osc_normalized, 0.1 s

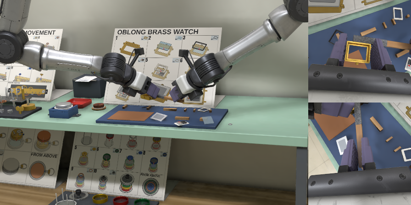R 242 -90 937, 40 71 -58, 88 -48 1, 11. L 280 17 937, 70 -41 -59, -51 -86 0, 45. Base. Camera -1285 -562 1331, 91 33 -25, 33 -94 -5

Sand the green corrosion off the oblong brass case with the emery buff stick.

[0.049, 0.086, -0.001, 0.000, 0.000, 0.000, 1.00, 0.000, 0.000, 0.000, 0.000, 0.000, 0.000, 0.26, 0.000, 0.000, 0.000]
